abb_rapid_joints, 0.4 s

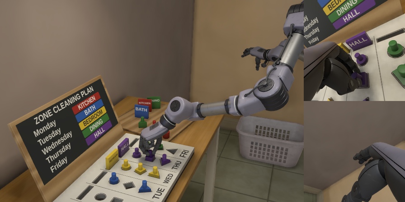R joints -13 18 128 155 49 -160, 482 -303 211, 52 -44 -73, 82 1 57, 96, tips 15 -12 123, 26 105 124, 5 106 125, -16 106 122, -40 102 103. L joints -15 51 79 20 -40 55, 380 678 65, 2 3 -100, -73 -68 -3, 8, tips 15 -34 124, 21 -58 125, 5 -55 125, -12 -43 56, -28 -40 51. Torso joints 569. Base. Camera -393 1502 745, 63 -68 -38, -73 -68 0
T_ROB_R: MoveAbsJ [-13.4,18.5,128.3,155.0,49.3,-160.3], vmax, fine, tool0;
T_ROB_R: g_MoveTo 96.0;
T_ROB_R: Set_thumb [15.0,-12.1,123.1];
T_ROB_R: Set_index [25.9,105.4,124.4];
T_ROB_R: Set_middle [5.0,106.3,125.3];
T_ROB_R: Set_ring [-16.1,106.2,121.7];
T_ROB_R: Set_little [-39.7,102.0,103.2];
T_ROB_L: MoveAbsJ [-15.1,51.1,79.3,20.0,-40.1,54.8], vmax, fine, tool0;
T_ROB_L: g_MoveTo 7.5;
T_ROB_L: Set_thumb [14.6,-33.8,123.9];
T_ROB_L: Set_index [21.4,-57.7,125.0];
T_ROB_L: Set_middle [5.0,-55.0,125.3];
T_ROB_L: Set_ring [-11.8,-42.7,55.6];
T_ROB_L: Set_little [-27.7,-40.1,50.6];
Set_torso [568.9];
Set_base [0.0,0.0,0.0];

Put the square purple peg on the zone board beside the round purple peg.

T_ROB_L: MoveAbsJ [-14.2,50.0,78.1,19.5,-39.6,53.9], vmax, fine, tool0;
T_ROB_L: g_MoveTo 10.0;
T_ROB_L: Set_thumb [14.6,-32.7,123.9];
T_ROB_L: Set_index [21.4,-58.9,125.1];
T_ROB_L: Set_middle [5.0,-56.2,125.4];
T_ROB_L: Set_ring [-11.7,-42.7,55.5];
T_ROB_L: Set_little [-27.5,-40.2,50.5];
Set_base [0.1,0.0,0.0];
